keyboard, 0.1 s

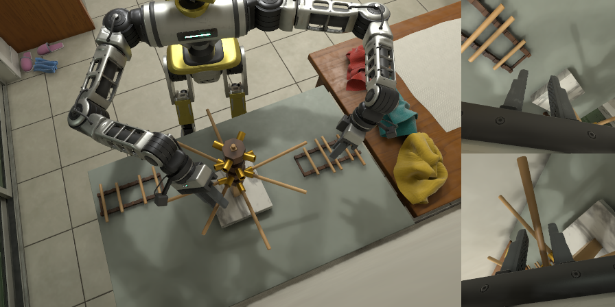R -62 756 207, 58 71 -40, -72 68 16, 30. L 280 832 384, -32 92 -24, -44 -36 -82, 30. Base. Camera 1005, -4 91 42, 100 4 0

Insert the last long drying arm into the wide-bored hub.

R> a6 r7 w4 L> d5 f5 w4 e2 l2
